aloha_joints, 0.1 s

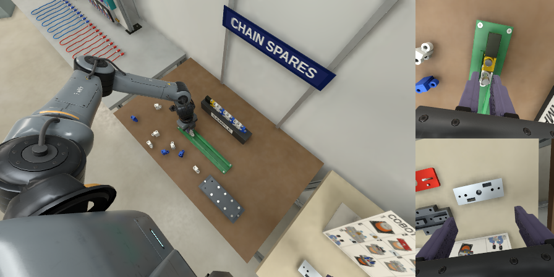R joints -59 123 0 107 -26 2 127, 340 -486 187, 0 0 -100, 0 100 0, 94. L joints 50 59 -90 87 -54 -17 24, 388 392 77, -1 -1 -100, 100 2 -1, 21. Torso joints 674. Base. Head 47 69. Camera 198 41 921, 25 26 -93, 73 -68 0
[0.876, 1.031, -1.564, 1.519, -0.949, -0.291, 0.412, 0.22, -1.026, 2.155, 0.008, 1.863, -0.454, 0.028, 2.218, 1.00, 0.674, 0.000, 0.000, 0.000, 0.818, 1.199]

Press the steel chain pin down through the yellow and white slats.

[0.886, 1.048, -1.557, 1.553, -0.965, -0.306, 0.428, 0.00, -1.025, 2.155, 0.007, 1.863, -0.455, 0.028, 2.218, 1.00, 0.674, 0.000, 0.000, 0.000, 0.818, 1.199]
